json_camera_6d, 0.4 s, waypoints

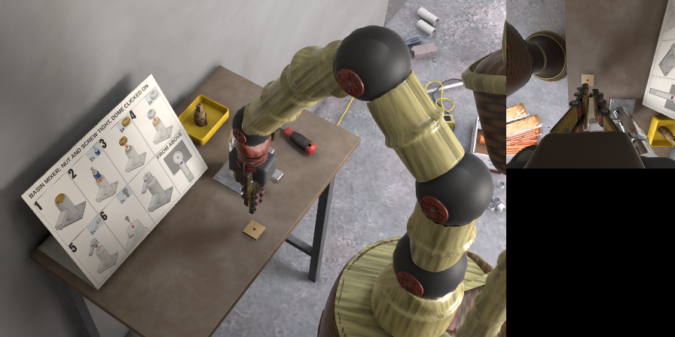R -3 74 1633, -1 58 82, -87 -41 28, 8. Base. Camera 1493, 0 -58 -81
{"arm": {"position": [-0.003, 0.074, 1.633], "rotation": [-0.498, 0.706, -0.503, -0.867, -0.411, 0.282], "gripper": 0.008}, "base": [0.000, 0.000, 0.000]}

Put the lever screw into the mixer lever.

{"arm": {"position": [-0.015, -0.022, 1.609], "rotation": [-0.166, 0.801, -0.575, -0.986, -0.135, 0.096], "gripper": 0.005}, "base": [0.000, 0.000, 0.000]}
